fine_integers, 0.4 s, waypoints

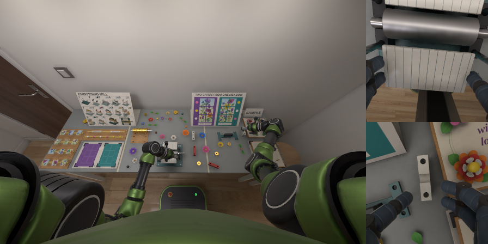R 566 -512 81, 31 -5 -95, -18 -98 0, 36, tips 0 -27 145, 12 26 147, -12 26 146. L 341 99 87, 2 0 -100, 0 -100 0, 105, tips 0 61 146, 12 -61 147, -12 -61 147. Base. Head 0 57. Camera 103 -2 938, 54 0 -84, 0 -100 0
56613,-51191,8106,30664,-2793,4892,3605,0,-2731,14527,1152,2606,14675,-1151,2563,14638,34051,9861,8744,-31405,1,-269,10496,0,6109,14576,1152,-6092,14667,-1151,-6102,14666,0,0,0,-1,10002

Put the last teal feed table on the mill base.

56600,-51187,8114,30663,-2793,4894,3622,0,-2769,14537,1152,2595,14681,-1152,2498,14663,34085,9857,7232,-31413,-27,-285,9027,0,4877,14742,1151,-5091,14829,-1152,-5101,14831,3,-14,-1,-4,10002
